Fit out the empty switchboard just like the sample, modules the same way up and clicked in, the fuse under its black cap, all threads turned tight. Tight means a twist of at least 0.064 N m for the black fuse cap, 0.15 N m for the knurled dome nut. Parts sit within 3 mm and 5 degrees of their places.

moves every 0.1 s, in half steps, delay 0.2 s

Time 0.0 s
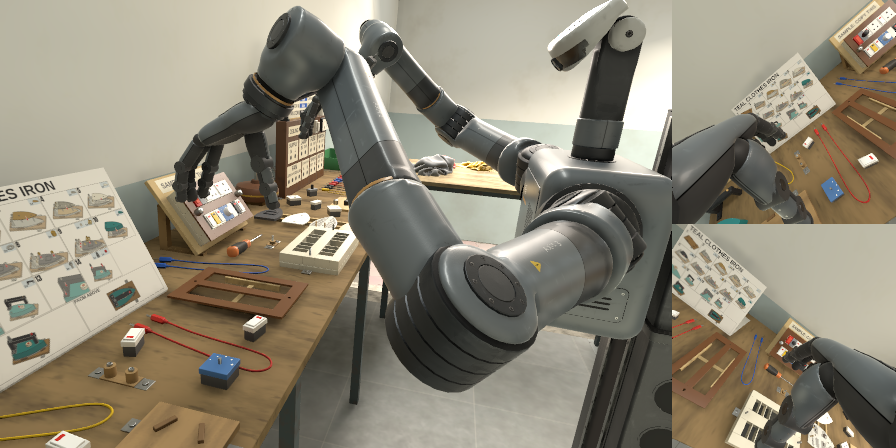C517 R499524504500600501405499531096t517487622i529606624m506607625r482607621e582519547 L468536401500600500595500469096t517513622i529394623m506393625r482393621e528539328

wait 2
R500502494496500501500
R499506487487500501500
R498508480479502503500
R497510473469502504500
R497510464460504504500e511520509
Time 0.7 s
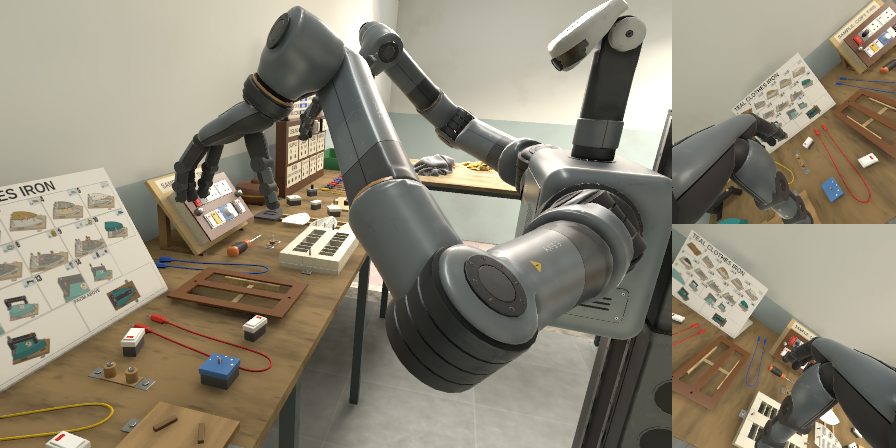C517 R499525502499600494405501531096t517487622i529606624m506607625r482607621e582520547 L468536401500600500595500469096t517513622i529394623m506393625r482393621e528539328

R497508459452506504500
R500500456443508503500
R503492453433512501500e521540514
R505482455424516497500e522540512
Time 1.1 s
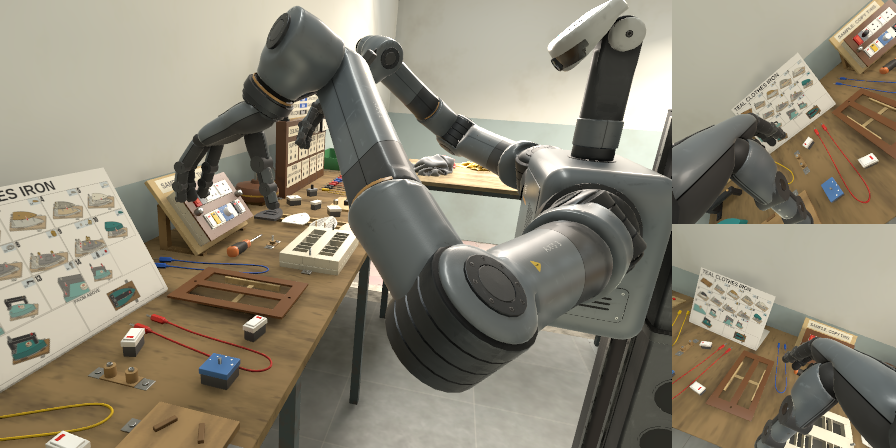C517 R498526492495593463406508533096t517487622i529606624m506607625r482607621e584525549 L468536401500600500595500469096t517513622i529394623m506393625r482393621e528539328

R504468461414518492500e529542514
R505454471407520488500e532542514
R506440483399524482500e538548512
R506426489392520480500e528552507
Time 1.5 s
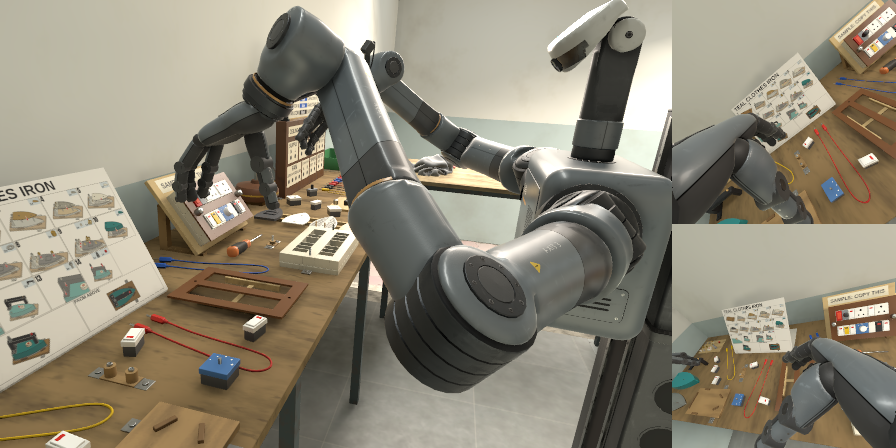C517 R499520481490555417411532532096t517487622i529606623m506607625r482607621e589534552 L468536401500600500595500469096t517513622i529394623m506393625r482393621e528540328

R506414480390508484500e518552502
R504406480393500487500e504552496
R497408497392498486500e499552493
R488420528391502478500e499558490
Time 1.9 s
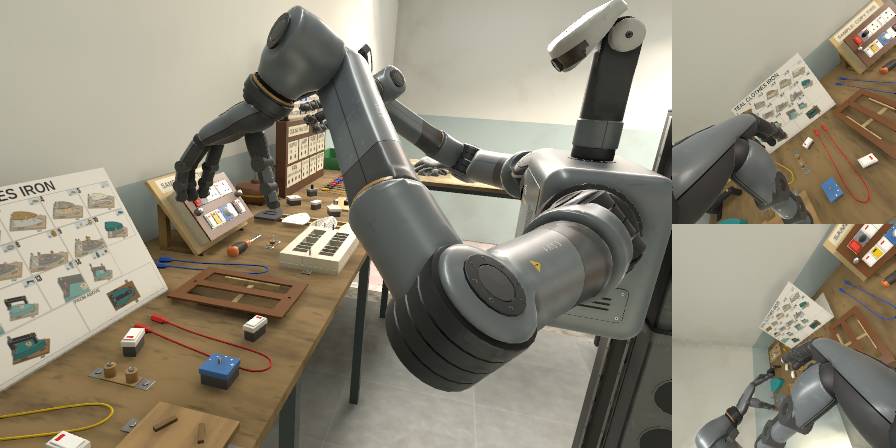C517 R500500476484481403420560502096t517487622i529606623m506607625r482607621e595544553 L468536402500600500595500468096t517513622i529394623m506393625r482393621e528540328

R475440558388504470500e498562486
R463468583387506463500e498562483
R449508598389508453500e502562482
R440550604392508444500
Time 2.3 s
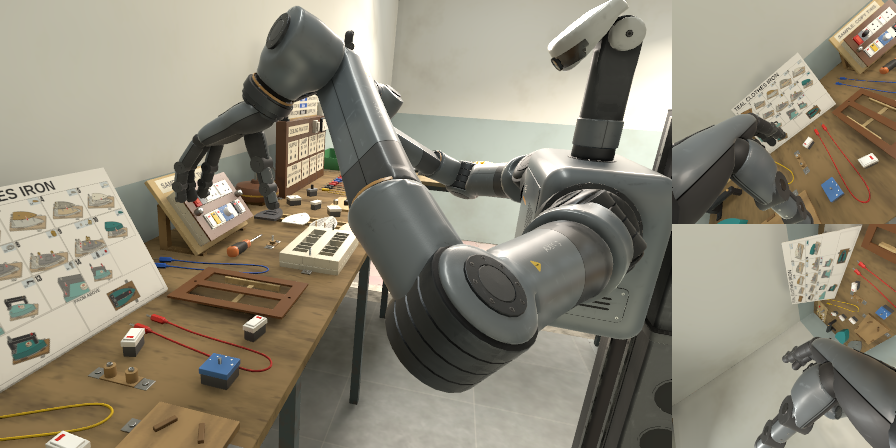C517 R496481486472419448432555452096t517487622i529606623m506607625r482607621e594555551 L468536401500600500595500469096t517513622i529394623m506393625r482393621e528539328

R438590598395508436500e505558476
R443628583400510432500
R452662557407508425500e511556474
R469684531411506421500e514550474
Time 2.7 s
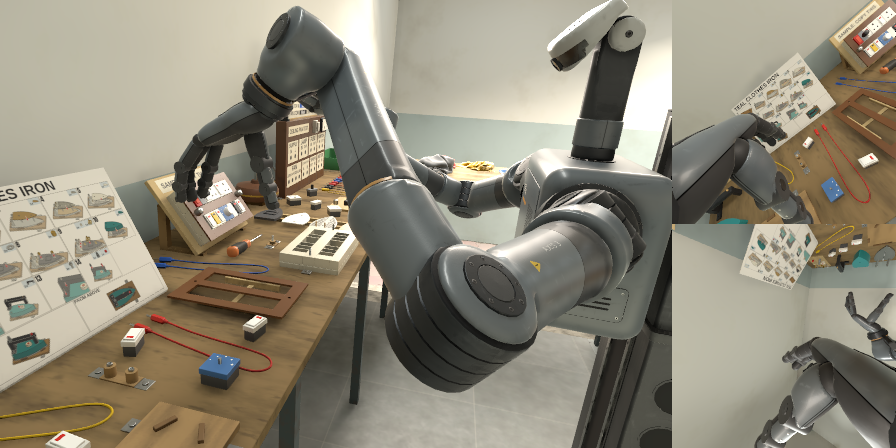C517 R482494510433428518447529420096t517487622i529606623m506607625r482607621e596568547 L468536401500600500595500469096t517513622i529394623m506393625r482393621e528539328

R490696504418504420500e517548474
R513694499421506420500e518544475
R532678523417518421500e524538478
R545650549416534433500e526530481
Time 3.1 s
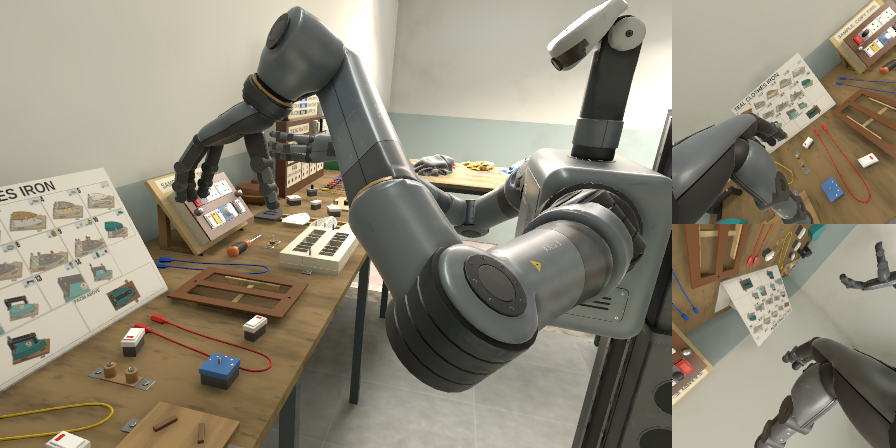C517 R475538518412500547453501412096t517487622i529606623m506607625r482607621e599580541 L468537401500600500595500469096t517513622i529394623m506393625r482393621e528539328

R551626562422544441500e528524486
R557608559429546449500e525520488
R560594548437546455500e525518488
R559582538444544459500e522516488
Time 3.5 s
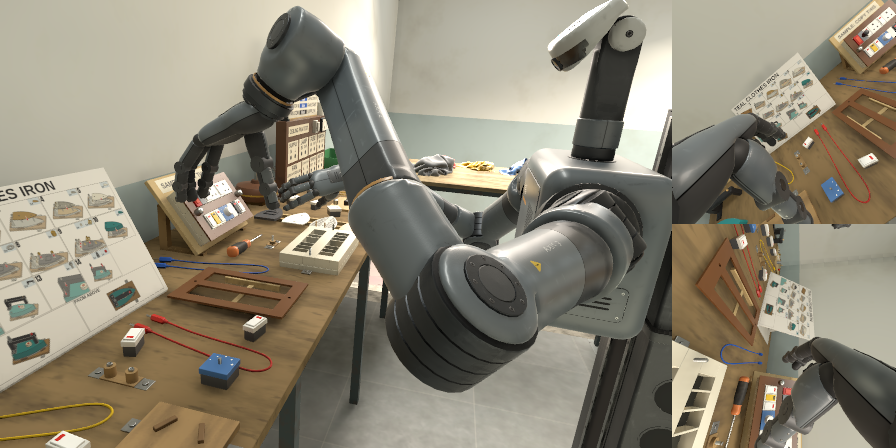C517 R486573528441568544428480434096t517487622i529606623m506607625r482607621e605587537 L468536401500600500595500468096t517513622i529394623m506393625r482393621e528539328

R558568531452542463500e519512488
R554558524459538467500e517510489
R549550518464534473500e517510492
R542540513471530478500
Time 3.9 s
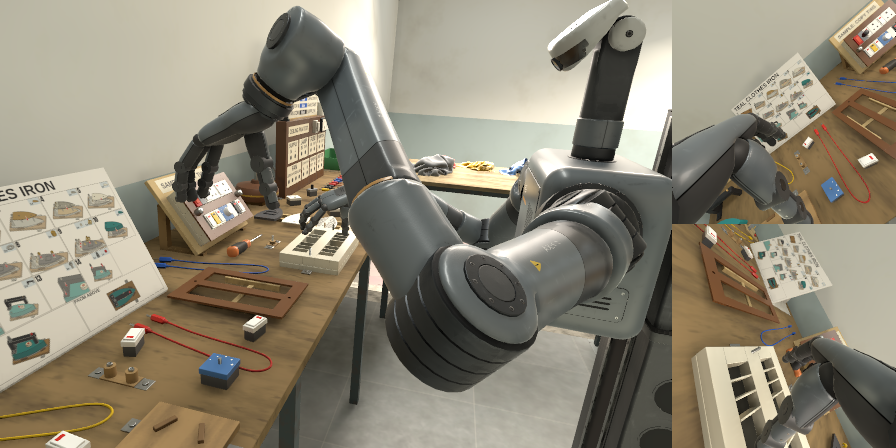C517 R500591536477595522406485469096t517487622i529606623m506607625r482607621e611591534 L468536401500600500595500468096t517513622i529394623m506393625r482393621e528539328

R535530511478524479500
R527522508482518484500
R520518506489512488500
R513520505495508491500m500494502
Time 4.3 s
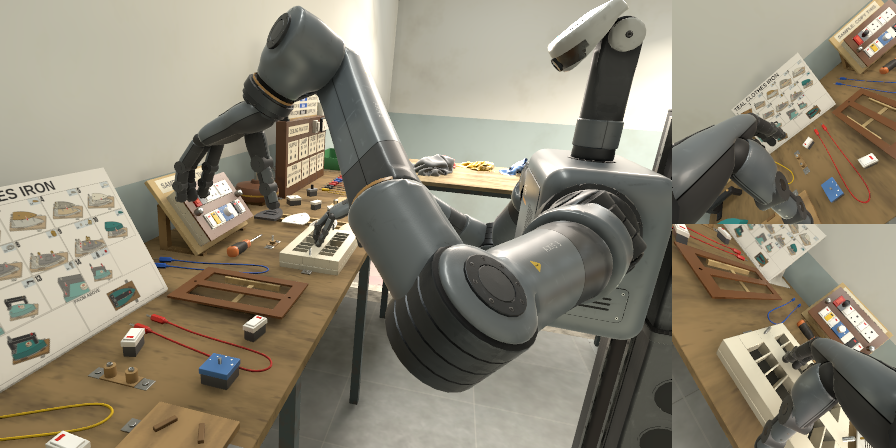C517 R509599538495600504400496492096t517487622i529606623m506610624r482607621e614593532 L468536401500600500595500469096t517513622i529394623m506393625r482393621e528539328

Rm500490503
Rm500487504
Ri500498501m500485504
Rm500483504 L498500504
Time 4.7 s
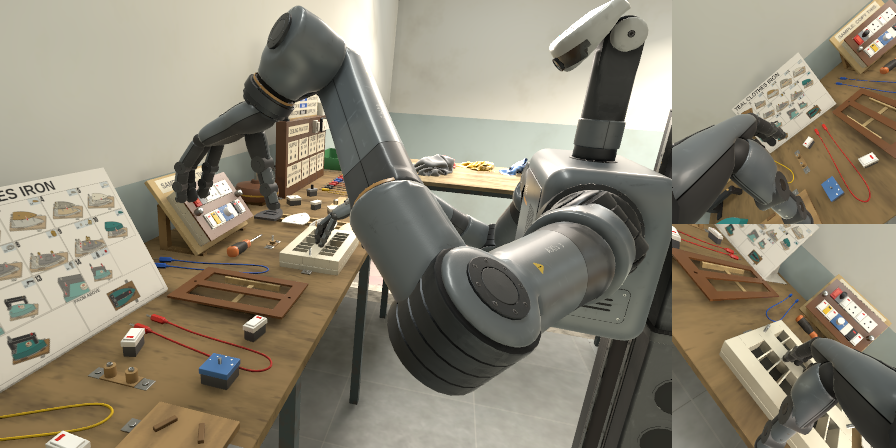C517 R511599538496600500400496496096t517487622i529607623m506616622r482607621e615594532 L468536401500600500595500469096t517513622i529394623m506393625r482393621e528539327

R503516506m500481505
R504510504i500498501m500480505e498488504 L500492506e499492501
R504500504i500498501m500479504e496478504 L498482504e500482500
R503488503i500499500m500481503e494468503 L500472503e501470499
R501474501i500501500m500486502e494460503 L500462500e500462500
R500454500m500499500e493454504 L500452500e499456501
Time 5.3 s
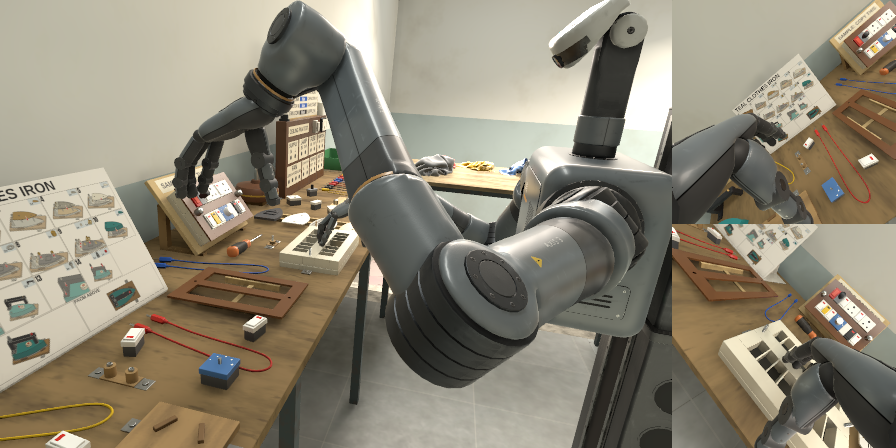C517 R512598538497600500400497497096t517487622i529605624m506606625r482607621e616592532 L468534401500600500595500468096t517513622i529394623m506393625r482393621e528538328

R499446499m500510499e491452505 L500448500e497454503
R499452499m500513498e496456504 L500454500e499458501
R497460500e496460501 L501460499e500462500
R499460501m500505499e497460500 L500462500e501462499
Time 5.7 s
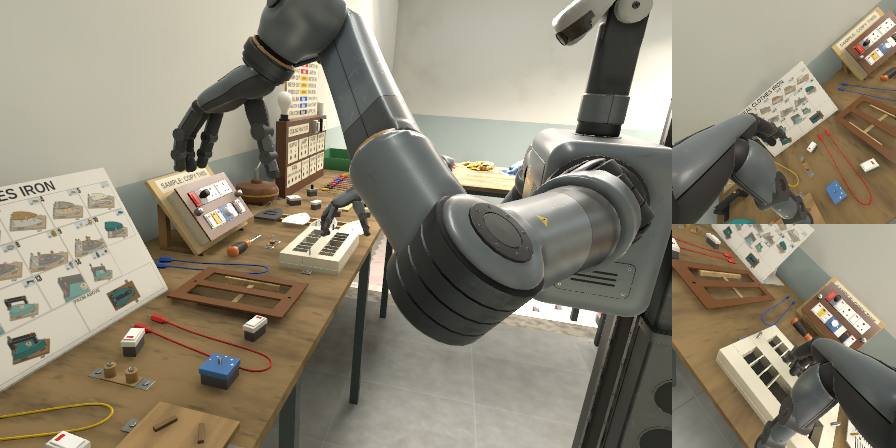C517 R512590538500600500400500497096t517487622i529606623m506597626r482607621e615583532 L468524402500600500595500468096t517513622i529394623m506393625r482393621e527528328

R500460500e500460500 L500460500e500460500
R503462500e503460500 L500462500e500460500
R503462500e500460500 L501460501e500460500
R500462500e500460500 L501462501e500462500
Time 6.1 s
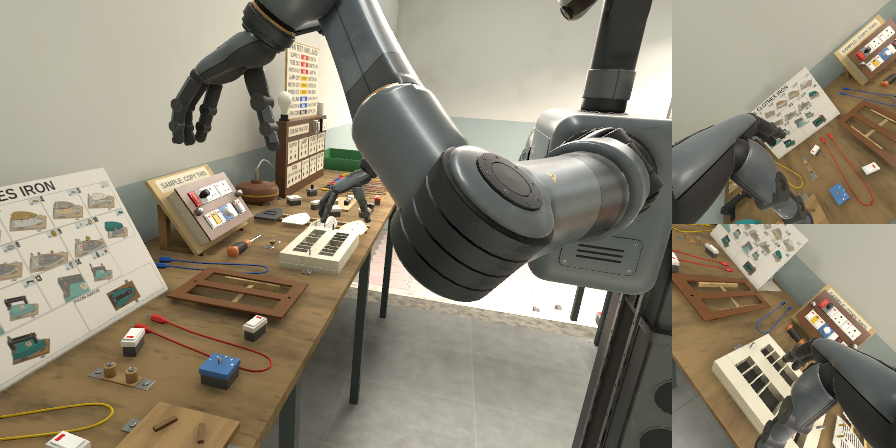C517 R512580538500600500400500497096t517487622i529606623m506607625r482607621e615574533 L468515401500600500595500468096t517513622i529394623m506393625r482393621e528519328

R499462501e500460500 L500462500e500462500
R500460500e500460500 L500462500e500460500
R500460500e500460500 L500460500e500460500
R500460500e500460500 L500460500e500460500
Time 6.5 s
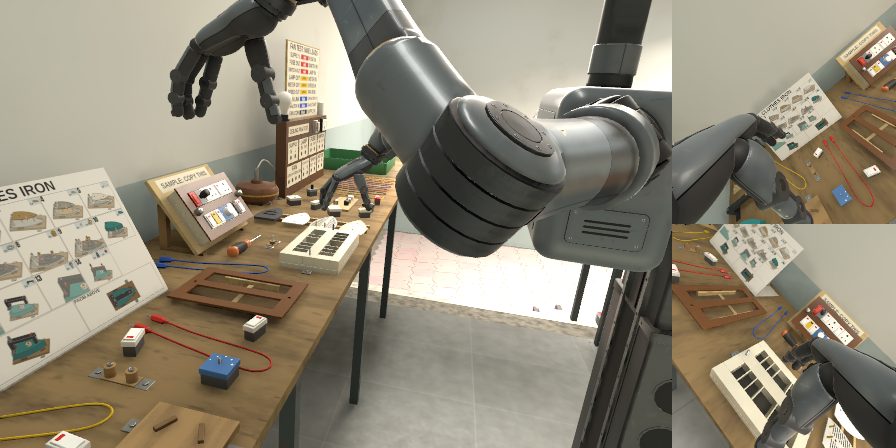C517 R512572538500600500400500497096t517487622i529606623m506607625r482607621e615565533 L468507401500600500595500469096t517513622i529394623m506393625r482393621e528511328

R500460500e500460500 L500460500e500460500
R500460500e500460500 L500460500e500460500
R500462500e500460500 L500462500e500460500
R500464500e501462499 L500464500e501462499
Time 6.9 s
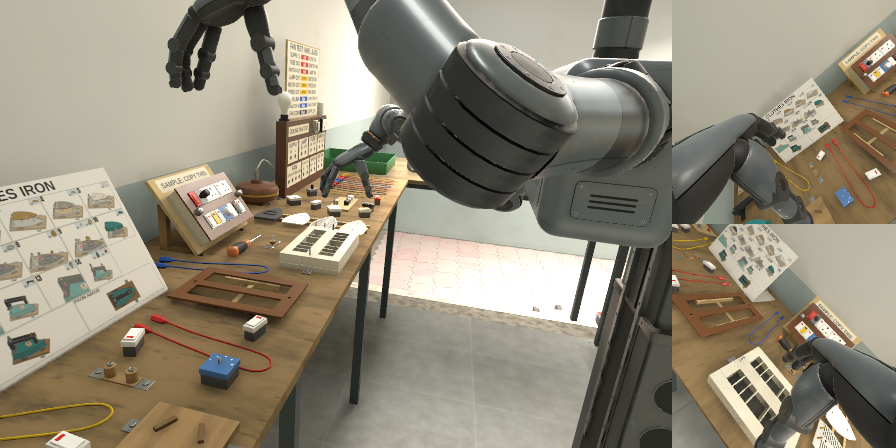C517 R512563538500600500400500497096t517487622i529606623m506607625r482607621e615556533 L468498401500600500595500469096t517513622i529394623m506393625r482393621e528502328

R501472501e504464496 L500472500e504464496
R501484501e504476496 L500482500e503476497
R500494500
hold
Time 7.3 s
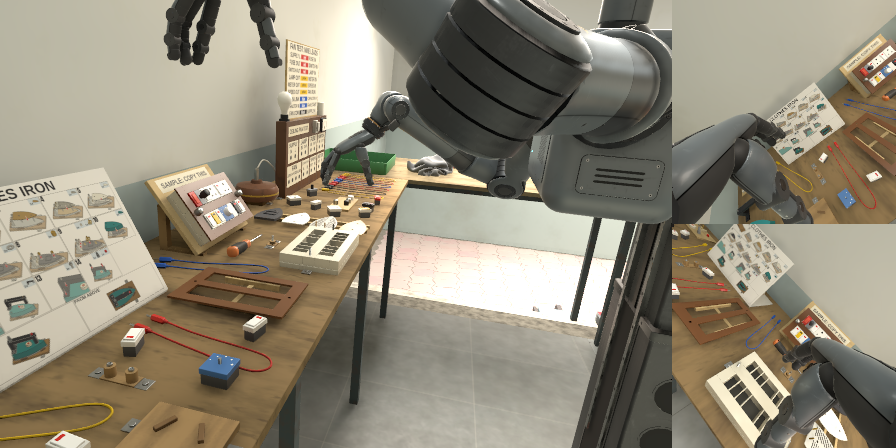C517 R512555538500600500400500497096t517487622i529606623m506607625r482607621e615547532 L468490401500600500595500469096t517513622i529394623m506393625r482393621e528493328

hold
hold
hold
B500500499
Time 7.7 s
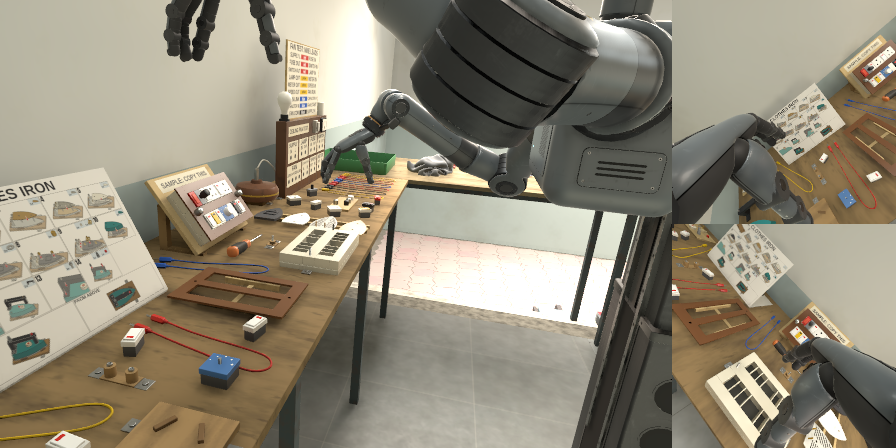C517 R512554538500600500400500497096t517487622i529606623m506607625r482607621e615546532 L468489401500600500595500469096t517513622i529394623m506393625r482393621e528492328

B503500491
B509500478
R500502503 L497500506 B515499462
B520499450
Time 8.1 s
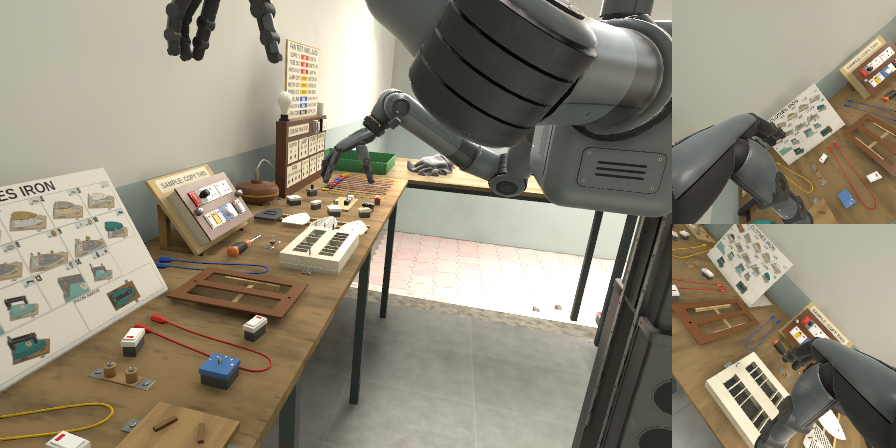C517 R512554539500600500400500497096t517487622i529606623m506607625r482607621e616546532 L468489402500600500595500468096t517513622i529394623m506393625r482393621e527492328

R498504507 L495502510 B524499440
B527498434
B528498429
B528498430
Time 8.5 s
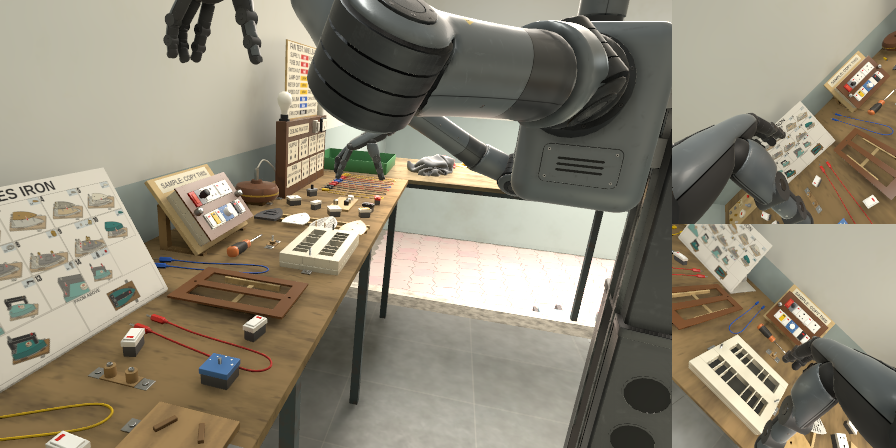C517 R522554556500600500401500512096t517487622i529606623m506607625r482607621e624546534 L458489428500600500589500455096t517513622i529394623m506393625r482393621e506492346

B528498433
B526498437
B522499445
B518499457
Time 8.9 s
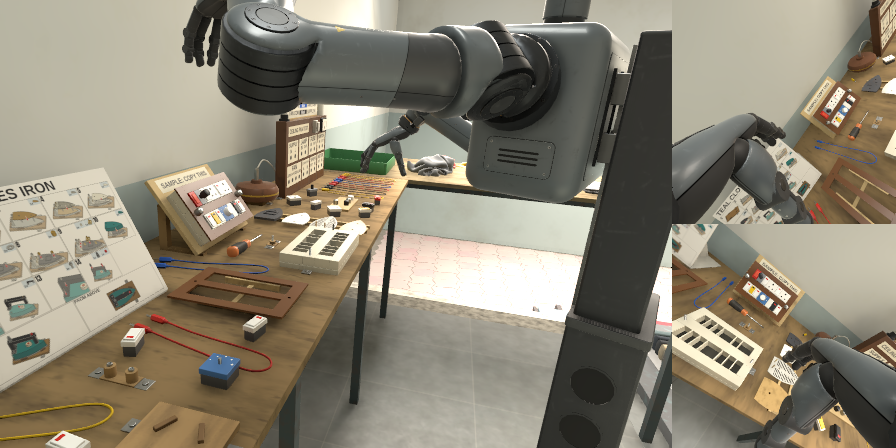C517 R542554579500600500406500533096t517487622i529606623m506607625r482607621e636546536 L451489467500600500577500436096t517513622i529394623m506393625r482393621e480492377

B513499469
B507500482
R499496496 L500498492
hold
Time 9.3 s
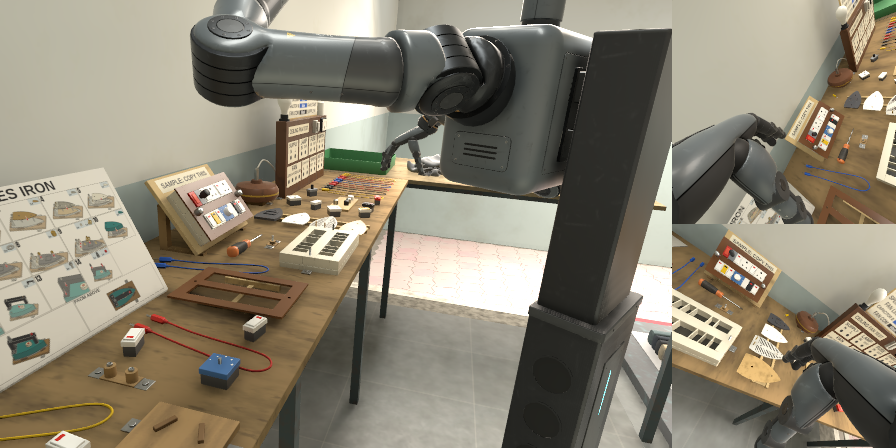C517 R557555592500600500411500546096t517487622i529606623m506607625r482607621e644546535 L451489494500600499567499426096t517513622i529394623m506393625r482393621e467492400

hold
hold
hold
hold
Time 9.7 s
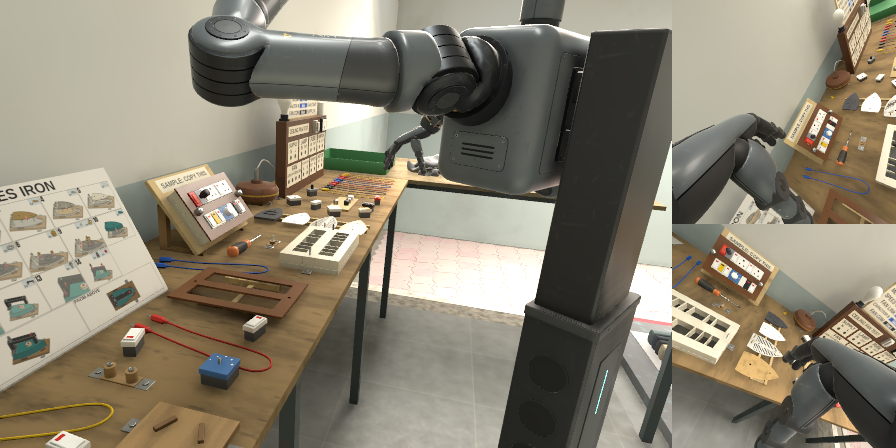C517 R557554592500600500412500547096t517487622i529606623m506607625r482607621e644546535 L451489494500600500567500425096t517513622i529394623m506393625r482393621e467492401

R500500500
hold
hold
hold
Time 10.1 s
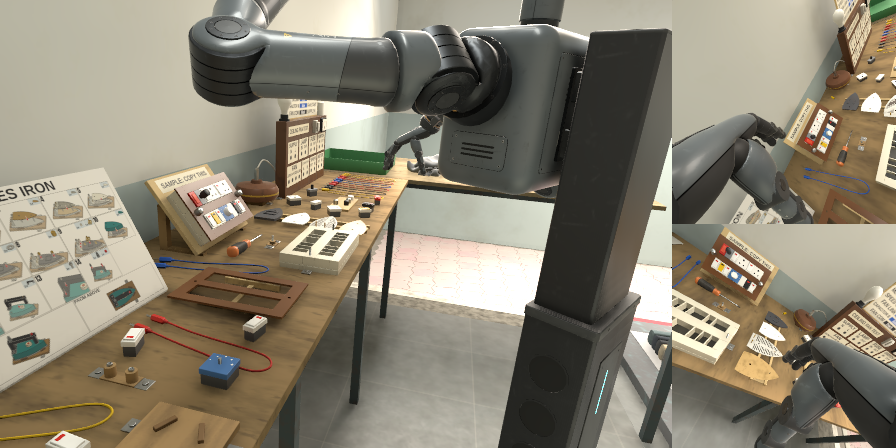C517 R557554592500600500412500547096t517487622i529606623m506607625r482607621e644546535 L451489495500600500567500425096t517513622i529394623m506393625r482393621e467492401

hold
Lr501507501
Lr503532498
Lr505561475
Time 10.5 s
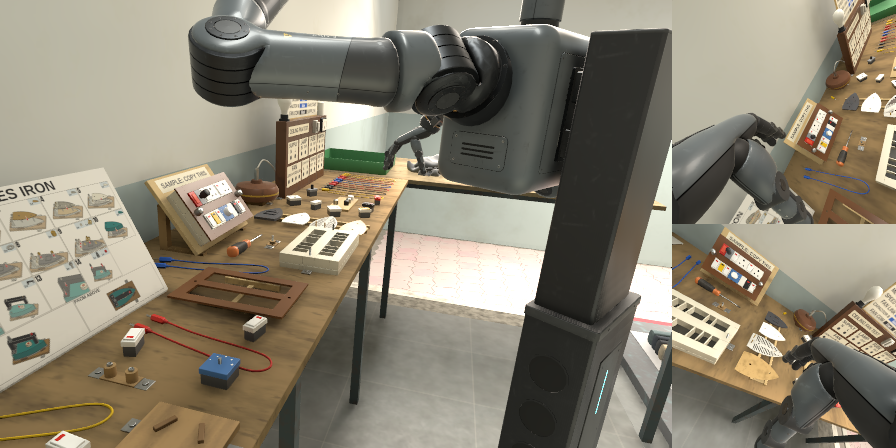C517 R557554592500600500412500547096t517487622i529606623m506607625r482607621e644546535 L451489495500600500567500425096t517513622i529394623m506393625r482393621e467492401

Lr504558450
Lr502535452
hold
hold
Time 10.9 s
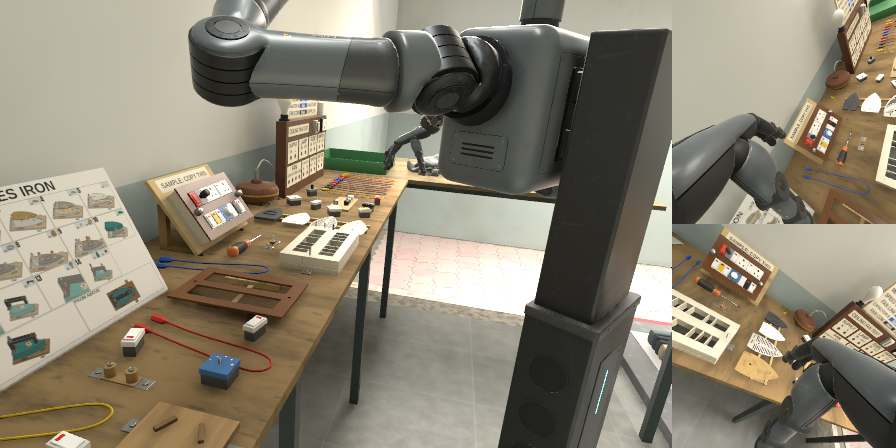C517 R557554592500600500412500547096t517487622i529606623m506607625r482607621e644546535 L451489495500600500567500425096t517513622i529394623m506393625r487452599e467492401

Lr500500495
L502506496500502500500t500495501i500504501m500505500r500499496
L503518489500506500500t500490502i499510501m500511500
L504536475500514500500t500487502i499511501m500512500
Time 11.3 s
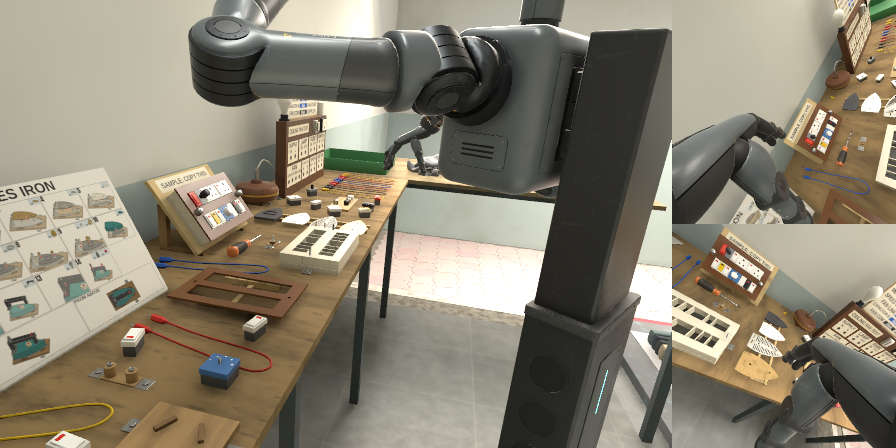C517 R557554592500600500412500547096t517487622i529606623m506607625r482607621e644546535 L451489495500600500567500425096t517513622i529394623m506393625r487461570e467492401

L506562459500524500500t500488501i499510500m500511500
L509584445500532500500t500497501i500500501m500500501r500500499
L513598437500536500500t500506500i500501500m500501500r500500499e549578423
L516604434499536499500t500503499i500503500m500502500r500499500e557594434
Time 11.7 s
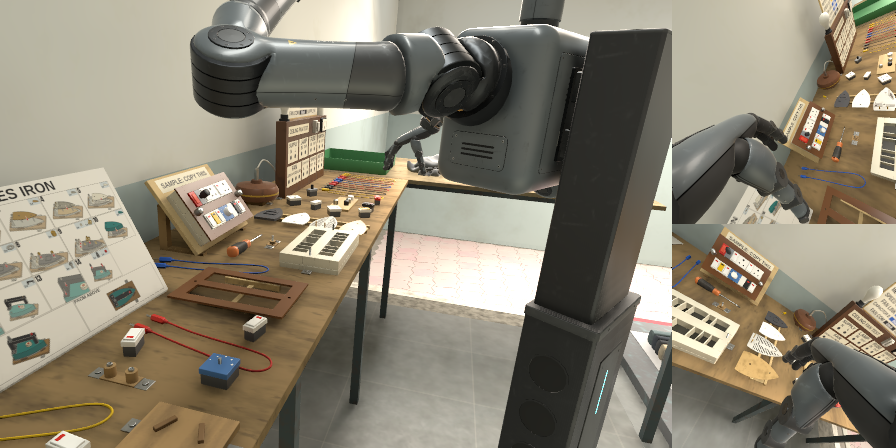C517 R558554592500600500412500547096t517487622i529606623m506607625r482607621e644546535 L452498490500600500558500418080t517502624i528406625m506405625r487460567e470497392

L516606434497536500500t500497498i500502499r500500501
L518606434497538500500t500497500m500500499
L520606433497540500500t500495501i500503500m500504500r500500499
L521606432497538500500t500499500i500502500m500501500r500500499
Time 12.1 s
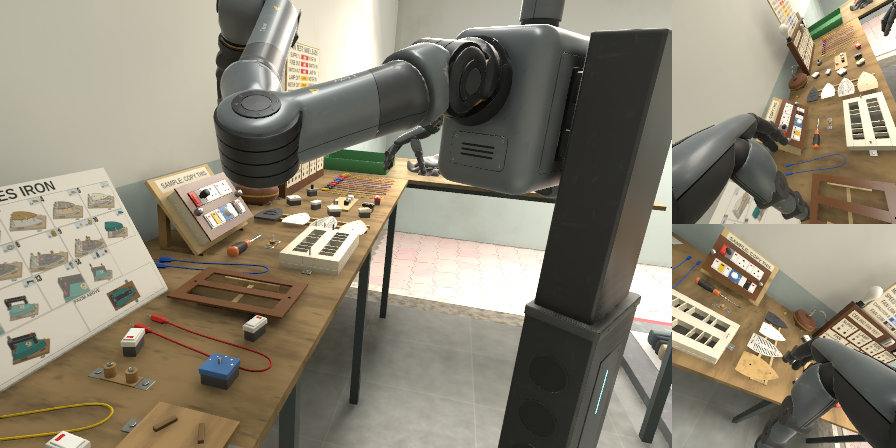C517 R557554592500600500412500547096t517487622i529606623m506607625r482607621e644546535 L456520476499600500533501406077t517502624i528409625m506408625r487459567e483516376

L523604430497538500500t500497500m500502500
L524604429499538499500t500491500i500504500m500504500r500500498
L524604429499538499500t500483500i499508500m500508499r500500497
L526606430497540500500t500501499i500499500m500499500r500500501
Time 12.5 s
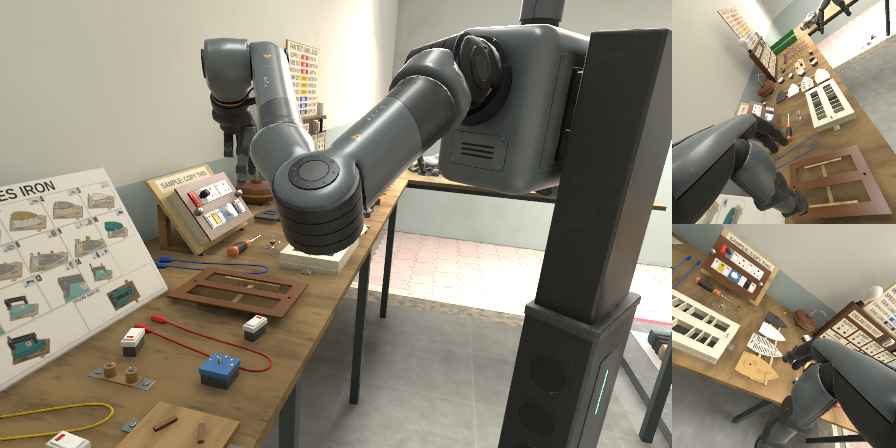C517 R557554592500600500412500547096t517487622i529606623m506607625r482607621e644546535 L460543460499600500504500400072t517498624i528410625m506409625r487460566e501529366

L527608429497540500500
L524608432497536500500
L522610441497530500500
L517602457499524499500
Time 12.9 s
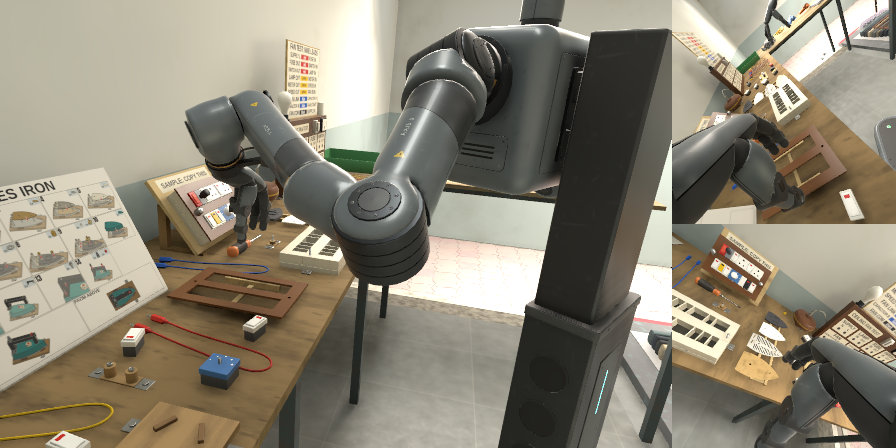C517 R557554592500600500412500547096t517487622i529606623m506607625r482607621e644546535 L466567445499600500475500403065t517493624i527411625m506411624r487460566e517533359

L510584475500514500500
L503562489499506501500
L502538496
L500518500
